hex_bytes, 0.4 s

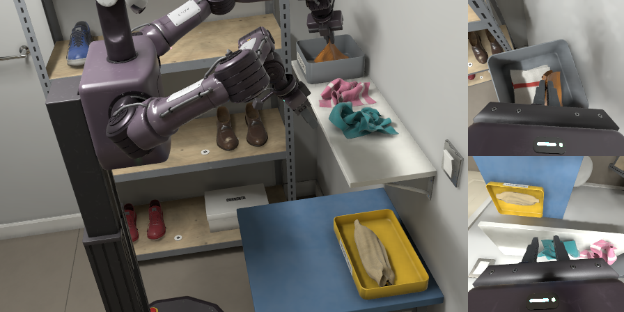R 141 812 1316, 50 87 6, -27 9 96, 30. L 261 773 1772, 25 86 44, 95 -13 -28, 4. Base. Camera 1207, -5 57 82, 100 9 0

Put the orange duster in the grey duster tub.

800800800800800800B9C7D86899218F169664FF77800800800
